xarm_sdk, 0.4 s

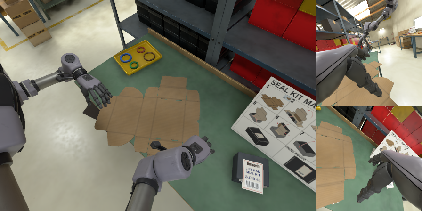R 338 -428 201, 0 0 -100, 100 0 0, 96, tips 15 -12 123, 26 105 124, 5 106 125, -16 106 122, -40 102 103. L 216 17 176, -26 -56 -78, -28 82 -50, 96, tips 15 12 123, 26 -105 124, 5 -106 125, -16 -106 122, -40 -102 103. Base. Camera 152 -513 841, 33 41 -85, 72 -69 -6
right.set_servo_cartesian([337.5, -427.6, 200.8, -180.0, 0.0, 90.1])
right.set_gripper_position(850)
right.move_thumb(15.0, -12.0, 123.1)
right.move_index(25.9, 105.4, 124.4)
right.move_middle(5.0, 106.3, 125.3)
right.move_ring(-16.1, 106.2, 121.7)
right.move_little(-39.7, 102.0, 103.2)
left.set_servo_cartesian([216.2, 17.0, 175.7, -147.6, -21.8, -174.2])
left.set_gripper_position(850)
left.move_thumb(15.1, 12.0, 123.1)
left.move_index(25.9, -105.5, 124.4)
left.move_middle(5.0, -106.2, 125.3)
left.move_ring(-16.1, -106.3, 121.7)
left.move_little(-39.7, -102.1, 103.2)
base.move(0.0, 0.0, 0.0)

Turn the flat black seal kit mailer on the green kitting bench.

right.set_servo_cartesian([366.9, -443.7, 212.9, -186.7, 1.7, 88.2])
left.set_servo_cartesian([216.3, 16.9, 175.8, -147.6, -21.8, -174.2])
left.move_thumb(15.0, 12.0, 123.1)
left.move_index(25.9, -105.4, 124.4)
